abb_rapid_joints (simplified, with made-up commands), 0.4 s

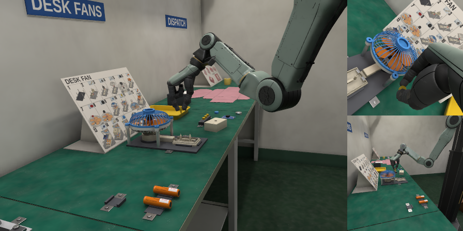R joints 37 16 106 32 -99 -48, 559 -212 922, 2 0 -100, 92 39 2, 0, tips 19 43 148, 21 69 150, 8 54 76, -13 52 67. Torso joints 664. Base. Camera 180 750 1156, 38 -89 -25, -92 -38 -6
MoveAbsJ [36.9,16.5,105.8,32.3,-98.7,-47.9], v10, fine, tool0;
g_MoveTo 0.0;
Set_thumb [18.9,43.2,148.1];
Set_index [21.5,69.2,150.2];
Set_middle [8.2,54.2,76.0];
Set_ring [-13.4,51.8,67.4];
Set_torso [664.2];
Set_base [0.0,0.0,0.0];

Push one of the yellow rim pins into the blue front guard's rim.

MoveAbsJ [27.2,17.6,109.1,35.1,-103.6,-47.3], v300, fine, tool0;
Set_thumb [22.6,64.5,140.5];
Set_index [25.2,47.8,141.7];
Set_middle [8.2,54.1,76.3];
Set_ring [-13.4,51.8,67.3];
